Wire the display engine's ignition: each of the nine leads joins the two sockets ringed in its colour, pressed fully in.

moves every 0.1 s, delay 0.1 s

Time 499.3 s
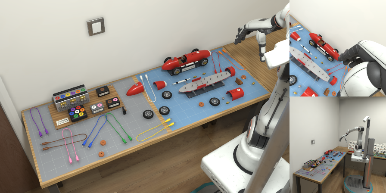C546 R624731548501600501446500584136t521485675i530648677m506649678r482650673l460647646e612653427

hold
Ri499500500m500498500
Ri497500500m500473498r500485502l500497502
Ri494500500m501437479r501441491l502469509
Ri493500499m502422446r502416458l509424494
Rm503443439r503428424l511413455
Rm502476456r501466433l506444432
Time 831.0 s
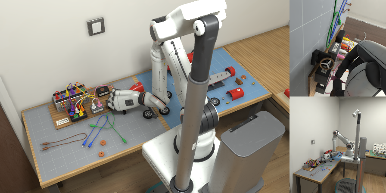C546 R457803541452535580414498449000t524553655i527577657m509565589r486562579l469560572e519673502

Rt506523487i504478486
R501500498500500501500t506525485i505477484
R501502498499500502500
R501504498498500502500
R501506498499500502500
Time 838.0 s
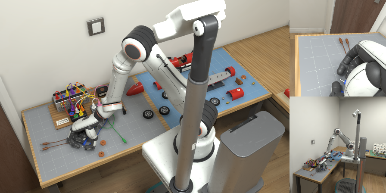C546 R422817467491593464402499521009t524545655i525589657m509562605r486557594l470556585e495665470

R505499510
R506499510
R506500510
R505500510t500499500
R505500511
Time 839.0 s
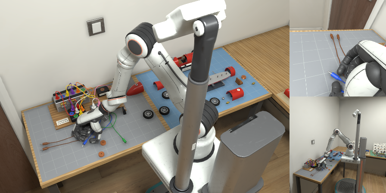C546 R427817479491593464402499522009t525545654i525589657m509562605r486557594l470555585e499665476

R503495505
R503492501
R509492504
R516493510
R520498513
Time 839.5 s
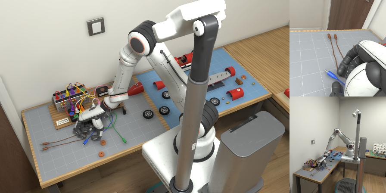C546 R430815482491593464402499521009t524545654i525589657m509562605r486557594l470556585e503663478

R519504511
R512504506
R504501502
hold
hold
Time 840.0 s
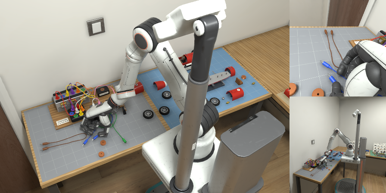C546 R436816486491593464402499522009t524544654i525589657m509562605r486557594l470555585e504663481

R501499499500503500500
R501498499500506500500
R501498498501510500500
R501499498501512500500
R502503498500510500500
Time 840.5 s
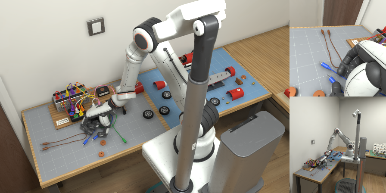C546 R436816485486593466406499535009t524544654i525589657m509562605r486557594l470556585e505662478

R502507499500506500500
R501508499
R501506500
hold
R502501500
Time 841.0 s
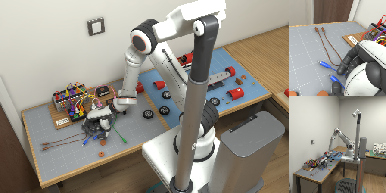C546 R436819485484593466408499540009t524544654i525588656m509562605r486557594l470555585e502664478

Ri499500500
hold
Rt501503500i500497500
Rt500505500i500495500
hold
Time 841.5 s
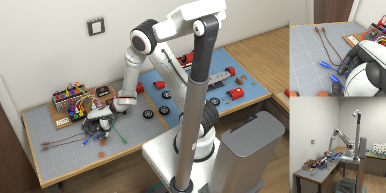C546 R436819485484593467408498539008t524546654i525588656m509562605r486557594l470556585e502664478

Rt500503500i500501500
Rt500502500
Rt500497500i500499500
Rt500500499i500496499m500500499r500500499l500500499
Rt501503498i501493498m500500496r500500496l500500496
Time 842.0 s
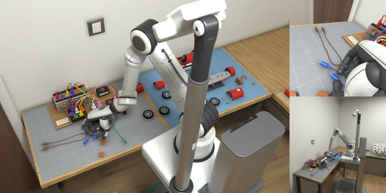C546 R436819485484593467408499540005t524548654i525587656m509562605r486557594l470555585e502664478

Rt501508497i501491496m500500495l501500496
Rt500501501i500499501m500500502r500500501l500500501
Rt500501502i500498502
Rt500498501i500501501m500500504
Rt500502499i500498500m500501498r500501498l501500498
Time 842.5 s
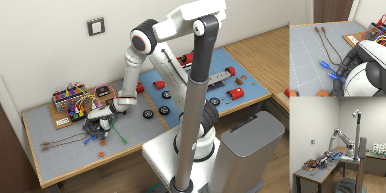C546 R436819485484593466408499540000t525552654i526581656m509561605r486557593l469555584e502664478

Rt500503499i500498500m500500496r500500496l501501496
Rm500500496r500500496
Ri500498500m500500496r500501496l500501497
Ri500497499
R501499499
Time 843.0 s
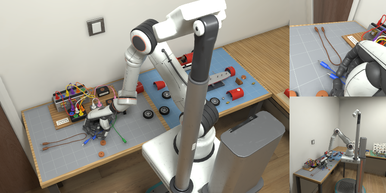C546 R436819485484593466408499540000t525553654i526580656m509562600r486558588l470557580e502664478

R502492500500500502500m500500499
R502482501501500504500t500503499
R499467503503499507500
R496456505505498509500
R496453507505498510500
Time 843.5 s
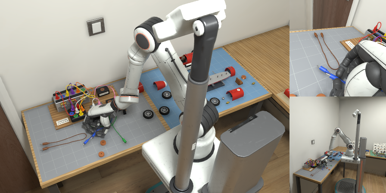C546 R435809486477592469408490539000t525553654i526580656m509562598r486558588l470557579e510656474

R497453510505498511500
R499454515505499511500
R502456518505501511500
R505456522506502511500
R508459523506502510500
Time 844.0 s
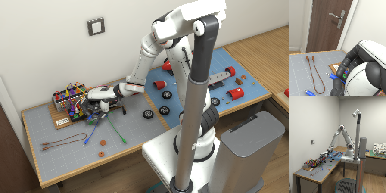C546 R434781496457588481413466536000t525553654i526580656m509562598r486558588l470557579e525647466

R510461525506502509500t500504499i500496499m500500499r499500499l500500499
R512462525507502509500m500500498r499501498
R513460524508502509500t501505498i501495498m500500497r499501497l500501498
R512458522508502509500t501506497i501494497l501501498
R510457519509501509500t501507497i501493497m500501498r500501497l501501498
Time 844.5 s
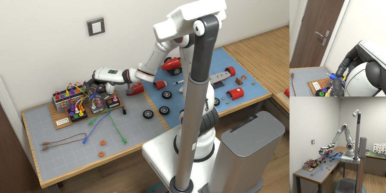C546 R438761509443582494421448533000t525554655i526579656m509562596r486559585l469557578e538642457

R507457516510500508500t501508497m500501498l501500498
R504454513511499509500t501508496i502492496m500501497r500501498
R502453511511498509500t501509496r500501498l500500498
R500454507511497508500t501510495i502491495m500500497r500501497l500501498
R499453505511496508500
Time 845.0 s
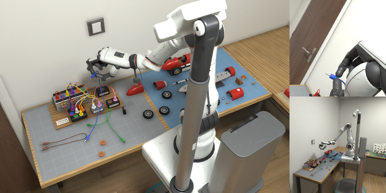C546 R440736517431572508431431520000t524554655i527579657m509563592r486560582l469558575e546639447

R500452501512496508500
R503453497512496508500i501490495m500501498r499501498l500501499
R509454492513497508500
R513457488512497507500
R510463490510497506500
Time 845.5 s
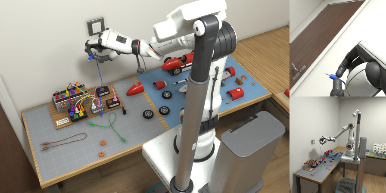C546 R442709516421558519440420498000t524554655i526579657m509564589r485561580l468560573e554639433

R505472495508498505500
R502484499505499503500
R501495500501499501500
hold
R500500500
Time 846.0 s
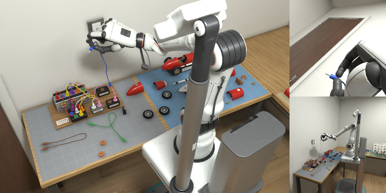C546 R444699514417552522445417488000t524554655i526579657m509564589r485561579l468560572e555640429

hold
hold
hold
hold
hold
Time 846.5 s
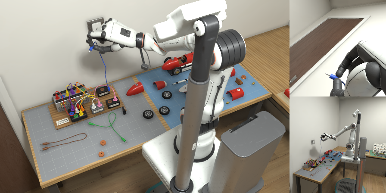C546 R444699514417552522445417488000t524554655i526579657m509564589r485561579l468560572e555640429

hold
hold
hold
hold
hold
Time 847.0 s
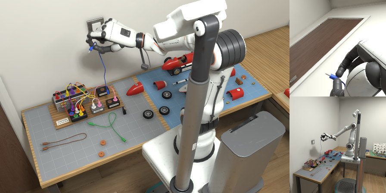C546 R444699514417552522445417488000t524554655i526579657m509564589r485561579l468560572e555640429

hold
hold
hold
hold
hold
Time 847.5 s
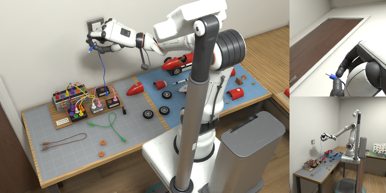C546 R444699514417552522445417488000t524554655i526579657m509564589r485561579l468560572e555640429

hold
hold
hold
hold
hold
